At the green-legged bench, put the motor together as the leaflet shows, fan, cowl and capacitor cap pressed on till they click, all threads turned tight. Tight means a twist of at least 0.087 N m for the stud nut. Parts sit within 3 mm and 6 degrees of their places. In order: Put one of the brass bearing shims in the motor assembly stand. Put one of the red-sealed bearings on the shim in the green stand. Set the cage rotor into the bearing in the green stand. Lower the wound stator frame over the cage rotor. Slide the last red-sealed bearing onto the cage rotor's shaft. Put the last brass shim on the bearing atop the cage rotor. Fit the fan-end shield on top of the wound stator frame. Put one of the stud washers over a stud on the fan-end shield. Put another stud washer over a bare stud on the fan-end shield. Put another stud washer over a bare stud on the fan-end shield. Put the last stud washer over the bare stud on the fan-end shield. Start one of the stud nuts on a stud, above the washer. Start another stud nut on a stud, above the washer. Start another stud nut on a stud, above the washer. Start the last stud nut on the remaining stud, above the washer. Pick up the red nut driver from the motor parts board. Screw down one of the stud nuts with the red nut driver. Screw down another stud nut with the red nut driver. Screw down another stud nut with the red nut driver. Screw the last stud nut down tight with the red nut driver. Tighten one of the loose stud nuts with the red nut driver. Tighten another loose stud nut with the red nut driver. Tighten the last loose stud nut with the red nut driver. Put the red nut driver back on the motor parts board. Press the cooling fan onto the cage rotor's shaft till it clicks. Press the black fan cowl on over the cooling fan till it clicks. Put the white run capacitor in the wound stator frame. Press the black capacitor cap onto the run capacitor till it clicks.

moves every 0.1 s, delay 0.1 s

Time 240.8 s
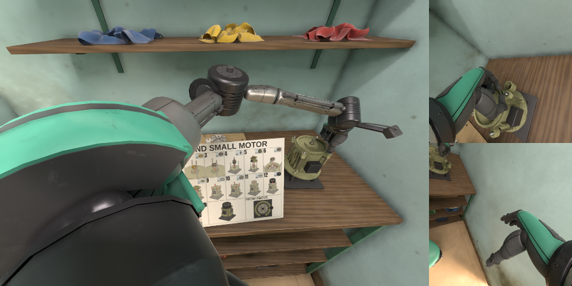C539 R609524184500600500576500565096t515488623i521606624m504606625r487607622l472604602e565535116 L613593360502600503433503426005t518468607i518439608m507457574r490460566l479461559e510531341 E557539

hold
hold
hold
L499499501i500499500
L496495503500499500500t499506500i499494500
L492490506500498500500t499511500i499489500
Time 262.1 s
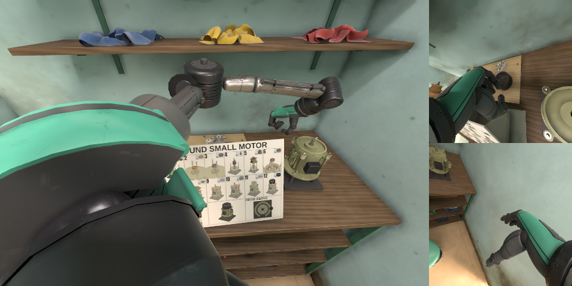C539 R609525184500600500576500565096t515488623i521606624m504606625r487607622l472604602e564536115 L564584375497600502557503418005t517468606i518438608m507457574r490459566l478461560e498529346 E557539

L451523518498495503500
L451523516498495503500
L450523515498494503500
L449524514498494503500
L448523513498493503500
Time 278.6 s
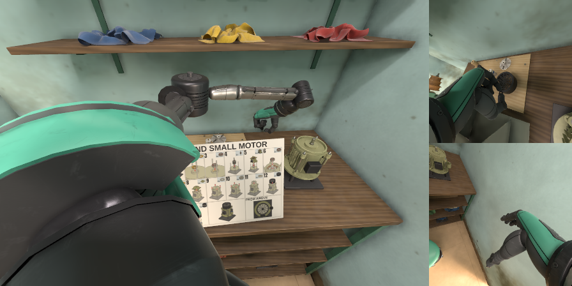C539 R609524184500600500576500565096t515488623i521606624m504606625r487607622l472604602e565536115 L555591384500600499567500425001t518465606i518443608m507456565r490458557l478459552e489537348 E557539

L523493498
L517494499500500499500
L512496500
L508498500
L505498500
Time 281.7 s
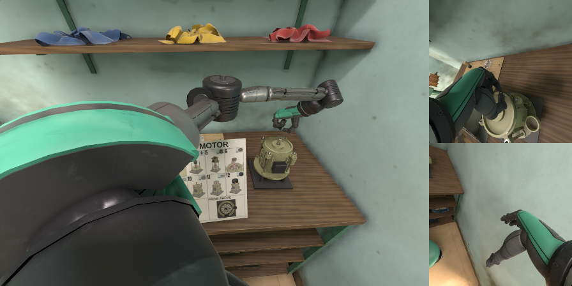C539 R609524184500600500576500565096t515488623i521606624m504606625r487607622l472604602e565536115 L574590383499600501567501426001t518465606i518443608m507456565r490458557l478459552e510537341 E557539

L511505499501499501500
L507503499
hold
hold
hold
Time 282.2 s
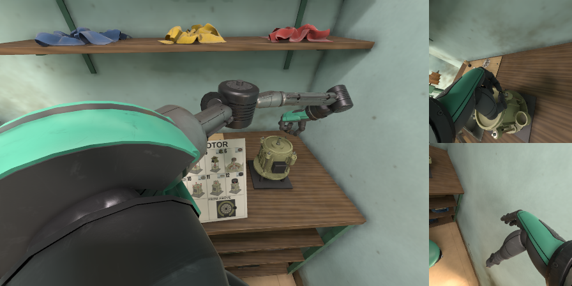C539 R609524184500600500576500565096t515488623i521606624m504606625r487607622l472604602e564536115 L580592382498600501568503427001t518465606i518443608m507456565r490458557l478459552e517538336 E557539

hold
L501503500
L502505501
L502506501
L502505501
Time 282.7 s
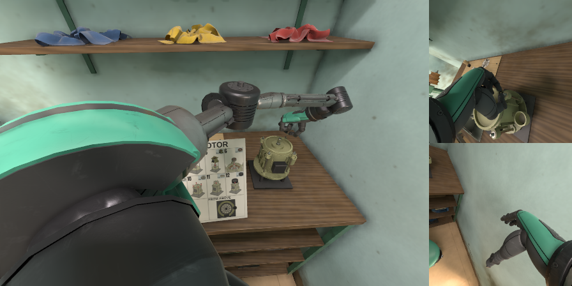C539 R609524184500600500576500565096t515488623i521606624m504606625r487607622l472604602e564536115 L580594382498600502568503427001t518465606i518443608m507456565r490458557l478459552e518539336 E557539

L501504501
L501503501
L500503501
L499503500
L498502500
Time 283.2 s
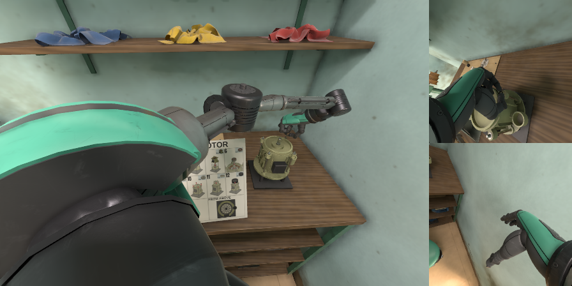C539 R609524184500600500576500565096t515488623i521606624m504606625r487607622l472604602e564536115 L581596383498600502568503427001t518465606i518443608m507456565r490458557l478459552e519540335 E557539

L497502500
L498502500
L498502500
L499502500
L498502500
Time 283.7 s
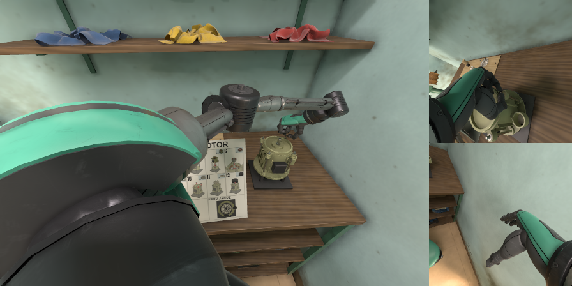C539 R609524184500600500576500565096t515488623i521606624m504606625r487607622l472604602e564536115 L580597383498600502568503427001t518465606i518443608m507456565r490458557l478459552e518540336 E557539

hold
L498501500
L499501500t500496499i501505497
L500502500
L500503500
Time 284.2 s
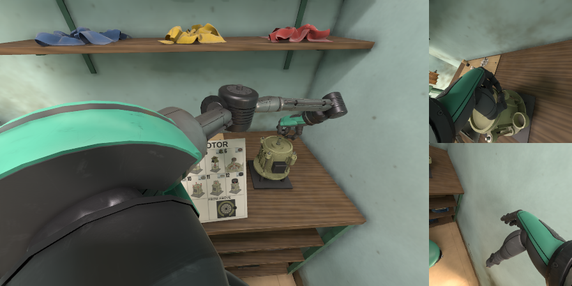C539 R609524184500600500576500565096t515488623i521606624m504606625r487607622l472604602e564536115 L579598383498600502568503427001t518466607i519444608m507456565r490458557l478459552e517541336 E557539

L500504500
L500504500
L501503499
hold
L501501499
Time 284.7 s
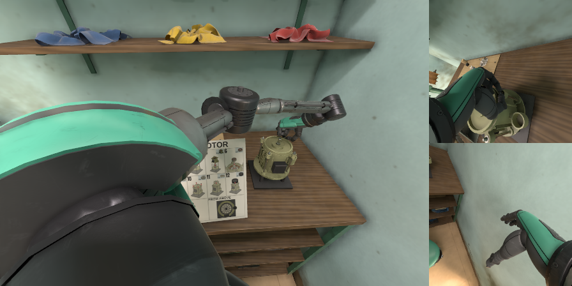C539 R609524184500600500576500565096t515488623i521606624m504606625r487607622l472604602e564536115 L579600383498600502568503427001t517466608i519444607m507456565r490458557l478459552e518542336 E557539

hold
hold
L500501500t501497498i501503499
Lt500499499i500501499
Lt500501500i500499500
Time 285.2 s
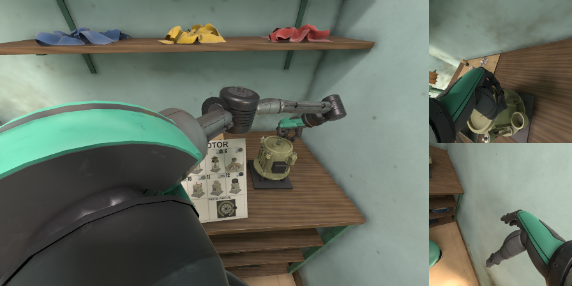C539 R609524184500600500576500565096t515488623i521606624m504606625r487607622l472604602e564536115 L579600383498600502568503427001t518465607i519444608m507456565r490458557l478459552e518542336 E557539

Lt500502501
L500500500t500503501i500498500
Lt500504501i500497500
Lt500504501
hold
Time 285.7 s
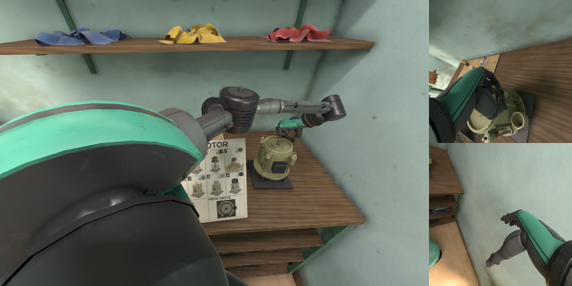C539 R609524184500600500576500565096t515488623i521606624m504606625r487607622l472604602e564536116 L579600383498600502568503427003t518467607i519442607m507456565r490458557l478459552e518542336 E557539

Lt500503501
Lt500500499i499499500m500501503r500500502l500500502
L500499500t500498499m500501506r500503503l500501504
L500496500m499500506r500502506
L500492500i500499500m499500506r500501505l500500503
L499489500m500500502l501501503
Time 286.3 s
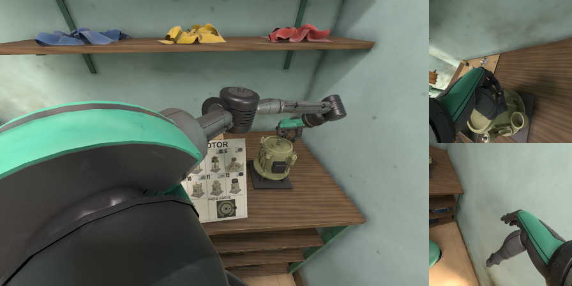C539 R609524184500600500576500565096t515488623i521606624m504606625r487607622l472604602e564536115 L580600382498600502568503427005t518468607i518439608m507457570r490460561l478460556e518542336 E557539

L499488500m500500502r500500502l501501503
L500489501m500500502r500500502
L500492500
L500495500
hold
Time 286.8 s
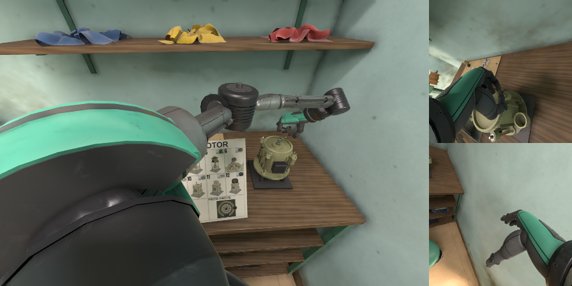C539 R609524184500600500576500565096t515488623i521606624m504606625r487607622l472604602e564536115 L579595383498600502568503427005t518468607i518438608m506457573r490460565l479461559e517539337 E557539

hold
hold
L494497504500503500500t500499500i500501500
L486495510500507500500e478493513
L477494517500511500500
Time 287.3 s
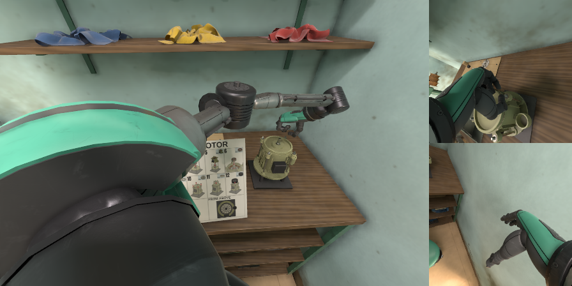C539 R609524184500600500576500565096t515488623i521606624m504606625r487607622l472604602e564536116 L579594383498600502567503426005t518468607i518438608m506457574r490460566l479461559e516539337 E557539

L470495522500514500500
L464500526500516500500
L462505528500518499500
L461515528499519500500
L461524528499519500500
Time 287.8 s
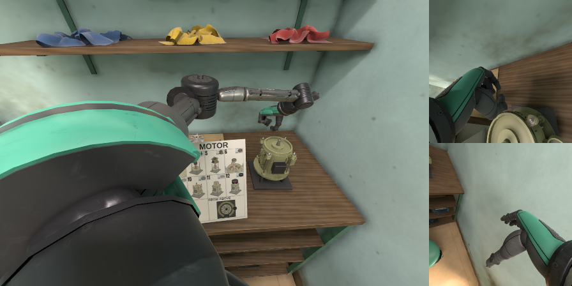C539 R609525184500600500576500565096t515488623i521606624m504606625r487607622l472604602e564536115 L562594396499600503544503410004t518467607i518439608m506457574r490460566l479461559e495538347 E557539

L461529528499519500500
L461531528500519499500
L462532529500519499500e462502500
L462532529500518499500
L462532529500518499500
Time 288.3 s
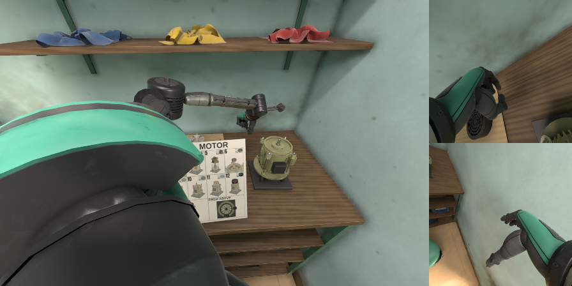C539 R609524184500600500576500565096t515488623i521606624m504606625r487607622l472604602e564535115 L542609410499600502511502401004t518467607i518439608m506457574r490460566l479461559e472539349 E557539

L461532529500519499500
L462532528499518499500
L463531527499517499500
L467528525500516499500
L471525522500514499500
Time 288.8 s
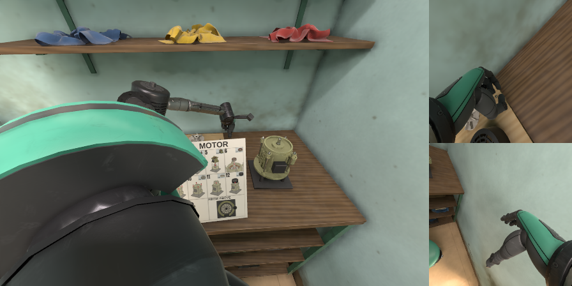C539 R609524184500600500576500565096t515488623i521606624m504606625r487607622l472604602e565536115 L523624424500600501480501402004t518467607i518439608m506457574r490460566l479461559e460542347 E557539

L477520518500512499500
L481516515501510500500
L486512512501507500500
L489509509500505500500
L492506506500503499500
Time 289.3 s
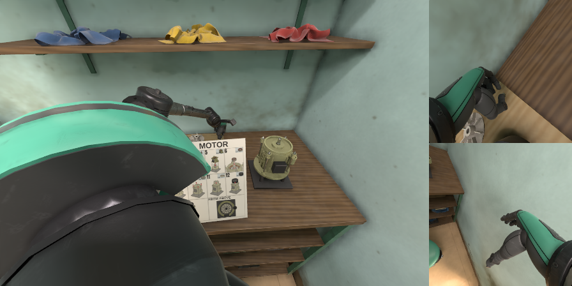C539 R609524184500600500576500565096t515488623i521606624m504606625r487607622l472604602e565536115 L513633432501600502463502407004t518467607i518439608m506457574r490460566l479461559e461546347 E557539

L495504504500502499500
L497502502500501500500
hold
hold
hold
L500505502
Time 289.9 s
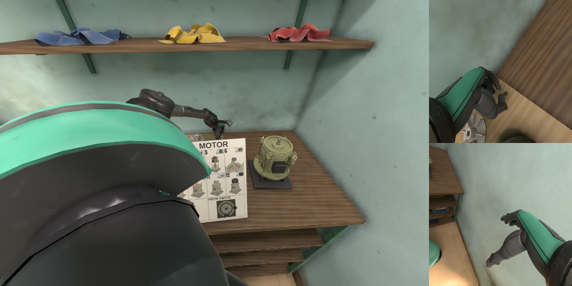C539 R609524184500600500576500565096t515488623i521606624m504606625r487607622l472604602e565536115 L511635434501600501460502408004t518467607i518439608m506457574r490460566l479461559e462548347 E557539

L500511504
L500516504
L500516502
L500512501
L500508500
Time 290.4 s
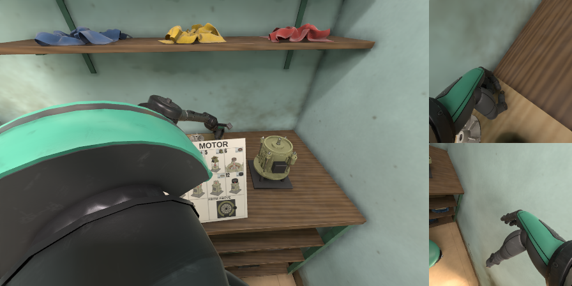C539 R609524184500600500576500565096t515488623i521606624m504606625r487607622l472604602e564536115 L510641435501600501460501408004t518467607i518439608m506457574r490460566l479461559e466552346 E557539

L500504500
L499503500
hold
hold
hold
L500501500500500501500t500496500i500504500
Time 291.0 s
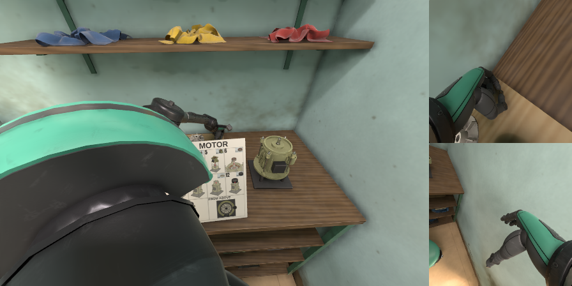C539 R609524184500600500576500565096t515488623i521606624m504606625r487607622l472604602e564536116 L511642436501600502460502408004t518467606i518439607m506457574r490460566l479461559e468554346 E557539

L500500500
Li501505500
Lt500498500i501505500
Lt500501499i500501499
Lt500499498i500503498m500500498r500500498l500500498
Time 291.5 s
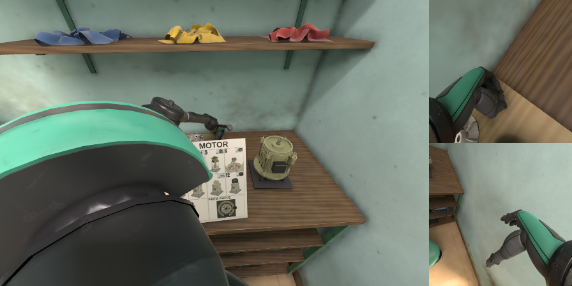C539 R609524184500600500576500565096t515488623i521606624m504606625r487607622l472604602e565536115 L511642435501600502460502408000t518464607i519442608m506457574r490460566l479461559e468553346 E557539

Lm500500497r500500497
Lt501497498i501503499m500500497l501500497
L500499500m500500497r500500497
L500494499m500500497r500500497l501500498
L501487499t500497499i500503499m500500497l500500498
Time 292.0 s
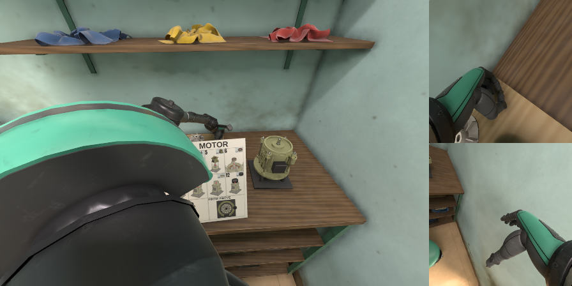C539 R609524184500600500576500565096t515488623i521606624m504606625r487607622l472604602e565536115 L511642435500600502460502408000t518464605i519443607m506457571r490460563l479461557e468553346 E557539

L506477496t500496499i500504498m500500497r500499497l500500498e489481503
L513471491500502500500m500500497l500500498
L523470483500505500500m500500497r500499497l500499498
L532472476500509500500m500500497l500499498
L537474473500514500500l500499498
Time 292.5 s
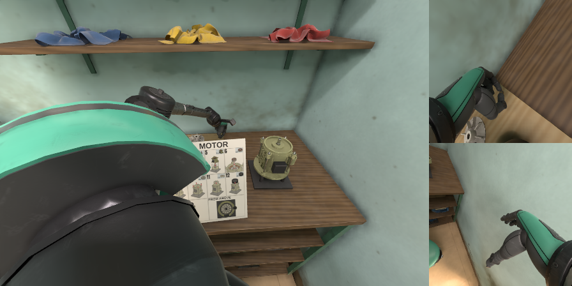C539 R609524184500600500576500565096t515488623i521606624m504606625r487607622l472604602e564536115 L514633433500600502458502409000t518464606i519443607m506457567r490459559l479460554e462545347 E557539

L536476474499518500500m500499498r499499499
L532479476499520500500
L528482479499520500500
L525484482500520500500m500499499r500499499l500499499
L525484483500520500500
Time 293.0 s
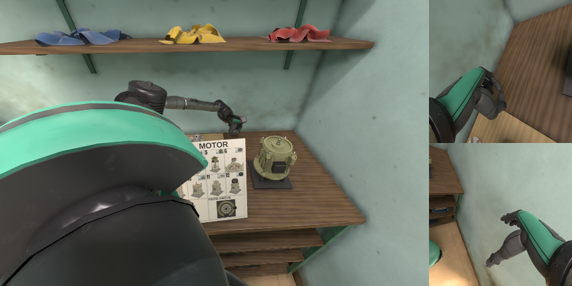C539 R609524184500600500576500565096t515488623i521606624m504606625r487607622l472604602e564536115 L532620419500600502433501426000t518464606i519443607m506456563r490458557l478459552e459541347 E557539

L524484482499520500500
L524484482499520499500
L524484482499520499500
L523485483500520500500
L524484483500520500500e514497503
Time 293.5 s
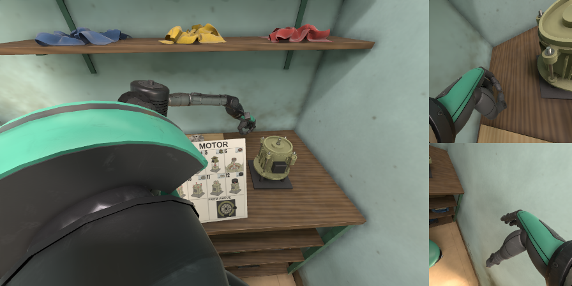C539 R609524184500600500576500565096t515488623i521606624m504606625r487607622l472604602e564536115 L544613411501600501413502451000t518464606i519443607m506455563r490458556l478458551e461541347 E557539

L523484483500520500500
L524484483499520500500
L523485483499519500500
L524485483500519500500
L524484483500520500500
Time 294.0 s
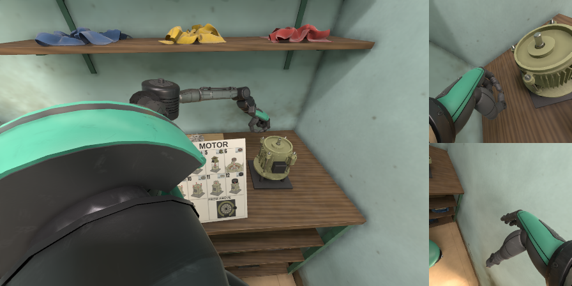C539 R609524184500600500576500565096t515488623i521606624m504606625r487607622l472604602e564536115 L557604402501600500401501487000t518464606i519444607m506455563r490458556l478458551e469541349 E557539

L524484483500520500500
L524484483499520500500
L523486483499519500500
L524486483500519500500
L523488484500519500500
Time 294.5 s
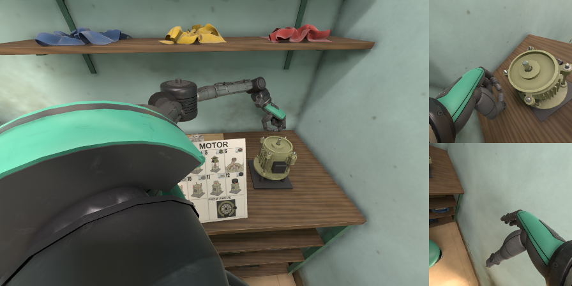C539 R609524184500600500576500565096t515488623i521606624m504606625r487607622l472604602e564536115 L570597393501600500402501522000t518464606i519444607m506455563r490458556l478458551e482541349 E557539

L522490484500518500500
L518494487500515500500
L514497490500511500500
L509498493500508500500
L506499496500505500500
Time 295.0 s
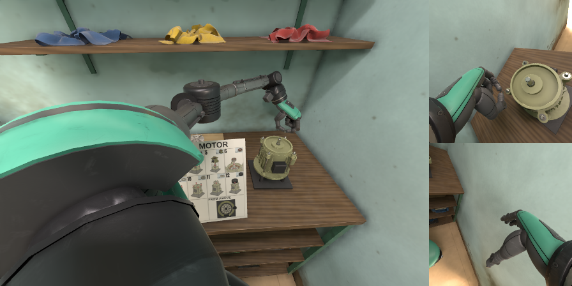C539 R609524184500600500576500565096t515488623i521606624m504606625r487607622l472604602e564536115 L580593385501600499413502549000t518464606i519444607m506455563r490458556l478458551e498541346 E557539

hold
hold
hold
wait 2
L497499500 B501500499
L491500501 B503499496
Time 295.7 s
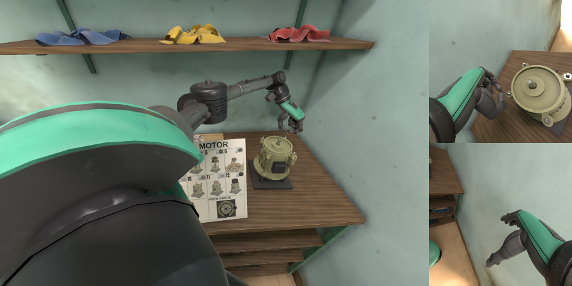C539 R609524184500600500576500565096t515488623i521606624m504606625r487607622l472604602e564536115 L581593384501600499415502552000t518464606i519444607m506455563r490458556l478458551e501541345 E557539

L484500503500498500500e480497508 B505499491
L478500505500497500500 B507498486
L472500506500496500500 B510498483
L466501506500496500500 B512497481
L465500505500496500500 B512497479
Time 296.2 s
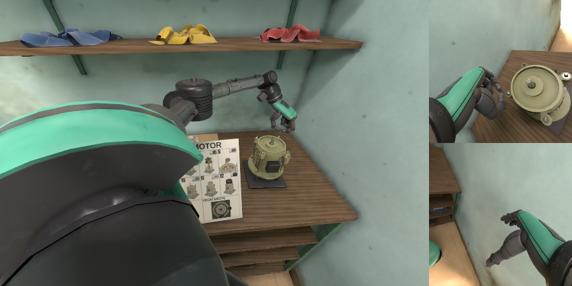C539 R609524184500600500576500565096t515488623i521606624m504606625r487607622l472604602e565536115 L573592386501600500413501549000t518464606i519444607m506455563r490458556l478458551e490540348 E557539

L466500505499496500500 B512496479
L468500503499496500500 B511497481
L472499502499497500500 B510498483
L479499501500498500500 B508498487
L486500502 B505498491
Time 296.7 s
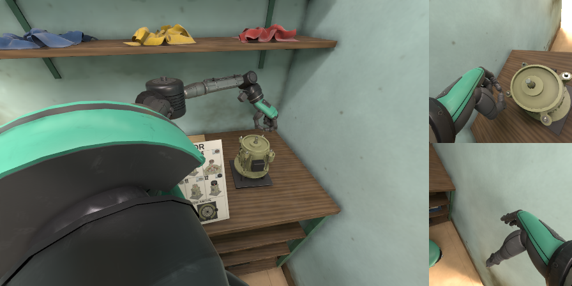C539 R609525184500600500576500565096t515488623i521606624m504606625r487607622l472604602e564536116 L556592388502600500410502543000t518464606i519444607m506455563r490458556l478458551e471540349 E557539

L494500501500499501500
L498499499
hold
hold
hold
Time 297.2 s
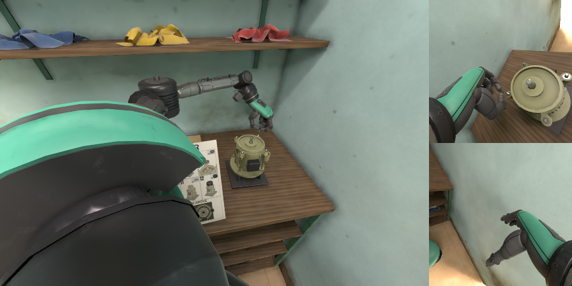C539 R609524184500600500576500565096t515488623i521606624m504606625r487607622l472604602e564536115 L552592389501600500409501542000t518464606i519444607m506455563r490458556l478458551e468539349 E557539

hold
hold
hold
hold
L500500500498497502500
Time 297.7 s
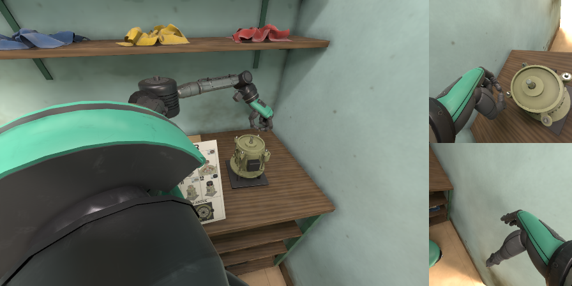C539 R609524184500600500576500565096t515488623i521606624m504606625r487607622l472604602e564536115 L552592389501600500409501542000t518464606i519444607m506455563r490458556l478458551e468539349 E557539

L500500501495494503500
L500500501494493504500
L500500501494493504500
L500500501494493504500
L500500501494493503500
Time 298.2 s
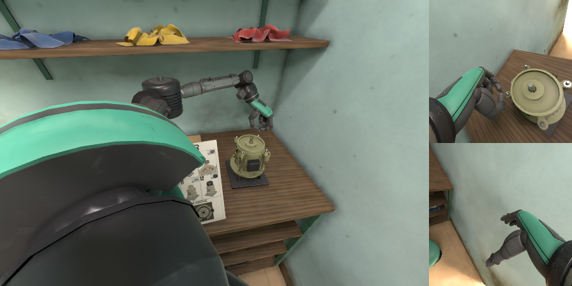C539 R609524184500600500576500565096t515488623i521606624m504606625r487607622l472604602e564536115 L552593389496600492406499534000t518464606i519444607m506455563r490458556l478458551e470539349 E557539

L500500500496495502500
L500500500
hold
hold
L499503498
L497506497
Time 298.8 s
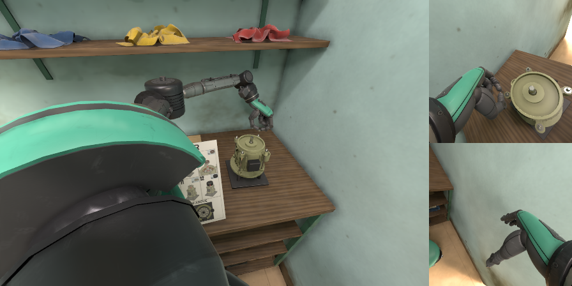C539 R609524184500600500576500565096t515488623i521606624m504606625r487607622l472604602e564536115 L552593389494599486404498527000t518464606i519444607m506455563r490458556l478458551e472540349 E557539

L497507497
L498505498
L500503499
L501503500
L502502500
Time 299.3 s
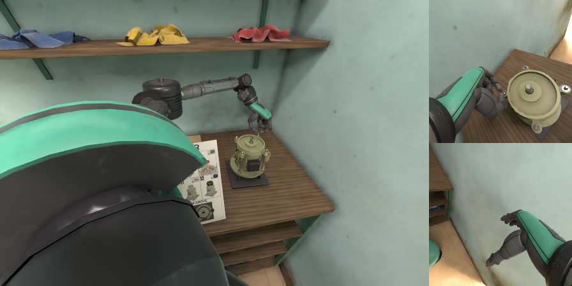C539 R609524184500600500576500565096t515488623i521606624m504606625r487607622l472604602e564536115 L551595387494599486404498527000t518464606i519444607m506455563r490458556l478458551e470540349 E557539

L502502500
L501502500
L501502500
L500502500
L501501501
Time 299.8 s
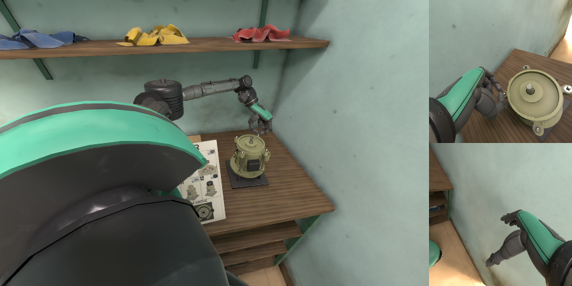C539 R609524184500600500576500565096t515488623i521606624m504606625r487607622l472604602e564536115 L552597388494599486404498527000t518464606i519444607m506455563r490458556l478458551e471541349 E557539

L501501501
L501501500
L500502500
L500502500
L500503500
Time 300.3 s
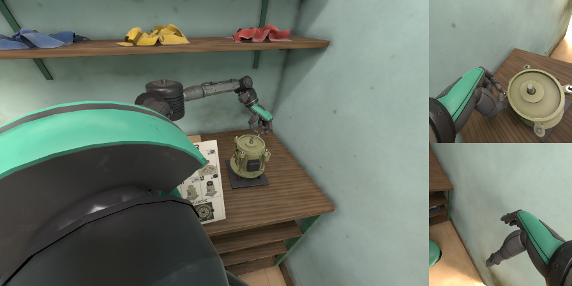C539 R609524184500600500576500565096t515488623i521606624m504606625r487607622l472604602e564536115 L552597388494599486404498527000t518464606i519444607m506455563r490458556l478458551e472541349 E557539

L500502500
hold
L499501499
Lt501497499r500499500
L500502499500502500500m500500501l501500501
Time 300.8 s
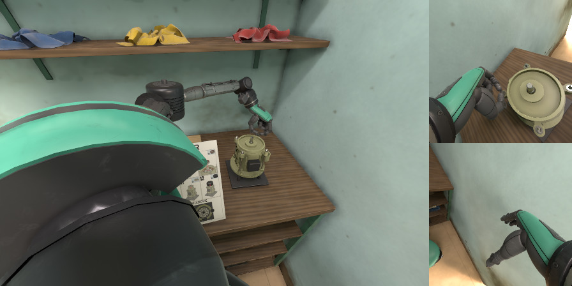C539 R609524184500600500576500565096t515488623i521606624m504606625r487607622l472604602e564536115 L552598388494599486404498527000t518464606i519444607m506455562r490458556l478458551e472541349 E557539

L500502499500508500500r500500501
L500501499500515500500
L501501499500519501500t501496499i501504498
L501501499500520501500r500499499l500500499
L501501499500520500500
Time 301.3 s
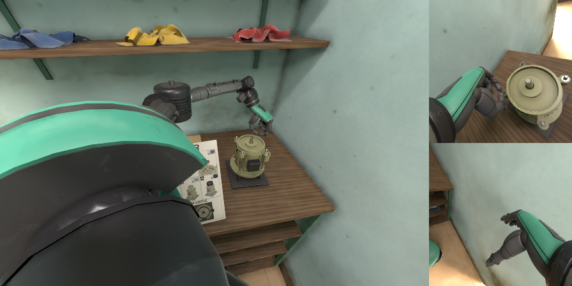C539 R609524184500600500576500565096t515488623i521606624m504606625r487607622l472604602e564536115 L552598388493599487408498540000t518464606i519444607m506455563r490458557l479458552e478542349 E557539

L500501499500519500500m500500499
L500501499500513500500
hold
hold
hold
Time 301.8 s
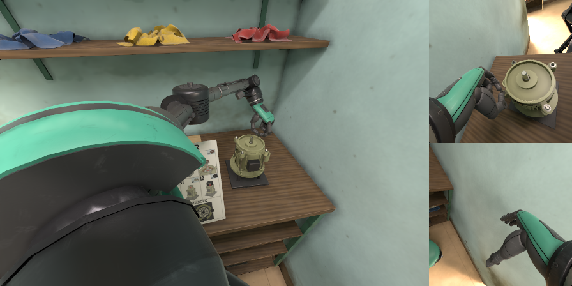C539 R609525184500600500576500565096t515488623i521606624m504606625r487607622l472604602e564536115 L552598387489599490423498564000t519464606i519444607m506455562r490457556l478458551e489543348 E557539

Lt500498499i500502499
Lt501500500i500501500
Lt500501500i500499500
Lt500502500i500498500
Lt500503501i500497500
Li500497500
Lt500501500i500497500m500501502r500501501l500501501
Li499498500m500501506r500500503
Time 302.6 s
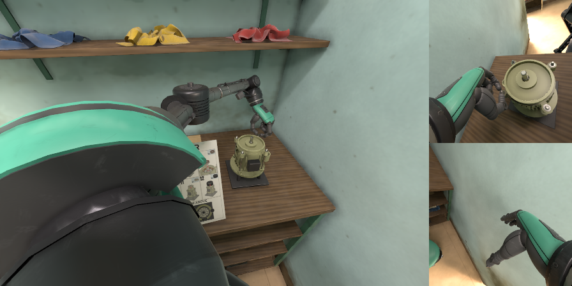C539 R609524184500600500576500565096t515488623i521606624m504606625r487607622l472604602e564536115 L552599387489599490423498564004t519467607i519441607m506455562r490457556l478458551e489543348 E557539

Lt499500499r500501504l500502505
Lm500500506r500503505
L500498500m500500503r500502506
L500494500m500500502r500500504l501501503
L500490500m500500502r500499503l501501503
